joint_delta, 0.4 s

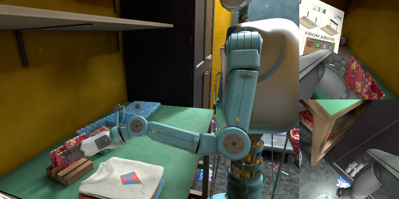R joints 0 93 -74 126 -14 -34 102, 141 -401 733, -34 0 -94, 94 0 -34, 42, tips 15 18 124, 21 75 126, 4 75 125. L joints 5 28 15 100 -2 -41 104, 550 515 910, 87 -16 -46, -19 -98 -1, 79, tips 15 1 125, 21 -92 126, 4 -94 125. Torso joints 309. Base. Camera 83 973 1258, 38 -88 -30, -92 -38 -5

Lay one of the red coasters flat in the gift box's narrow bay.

R500499500499501500499500t500500500i500500500m500500500 L470596407651524368406485t500489501i500508501m500504500 B500500500
